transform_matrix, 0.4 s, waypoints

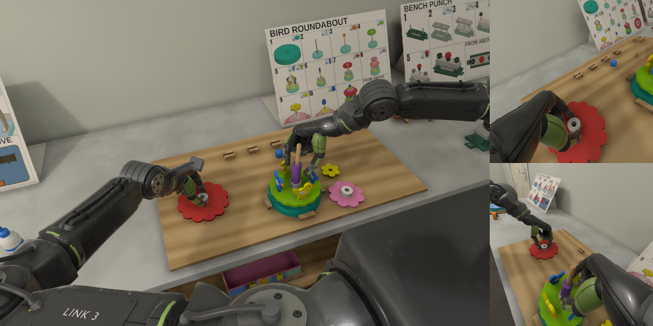R 450 -9 116, -21 39 -90, 86 50 2, 23, tips 15 21 124, 15 73 125, 6 43 74, -10 40 65, -21 39 59. L 511 216 34, -9 -36 -93, -97 25 0, 13, tips 15 -26 124, 15 -64 125, 6 -43 71, -10 -40 63, -21 -39 57. Base. Camera -38 265 641, 70 -21 -68, -32 -95 -4
right matrix: -0.458 0.864 -0.208 0.450 0.773 0.503 0.387 -0.009 0.439 0.017 -0.898 0.116; gripper: 0.023; thumb: 0.015 0.021 0.124; index: 0.015 0.073 0.125; middle: 0.006 0.043 0.074; ring: -0.010 0.040 0.065; little: -0.021 0.039 0.059
left matrix: -0.237 -0.967 -0.092 0.511 -0.898 0.254 -0.360 0.216 0.372 -0.003 -0.928 0.034; gripper: 0.013; thumb: 0.015 -0.026 0.124; index: 0.015 -0.064 0.125; middle: 0.006 -0.043 0.071; ring: -0.010 -0.040 0.063; little: -0.021 -0.039 0.057
base: 0.000 0.000 0.000

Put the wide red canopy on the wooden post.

right matrix: -0.460 0.865 -0.201 0.447 0.779 0.502 0.377 -0.051 0.426 0.017 -0.904 0.139; index: 0.015 0.074 0.125; ring: -0.010 0.040 0.066
left matrix: -0.266 -0.959 -0.101 0.521 -0.890 0.285 -0.356 0.196 0.370 -0.005 -0.929 0.073; gripper: 0.000; thumb: 0.015 -0.034 0.123; index: 0.016 -0.057 0.123; middle: 0.007 -0.044 0.066; ring: -0.010 -0.040 0.058; little: -0.021 -0.040 0.053
